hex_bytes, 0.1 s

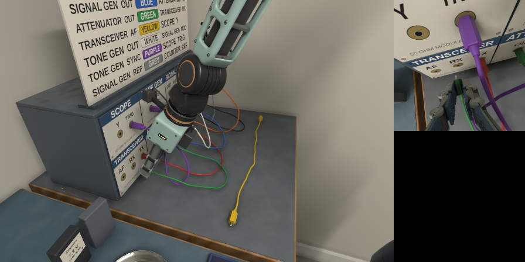R -127 370 451, -47 86 18, 34 -1 94, 14. Camera 440, -1 51 86, 100 3 0

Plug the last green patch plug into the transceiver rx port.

80680E809800800800FFF
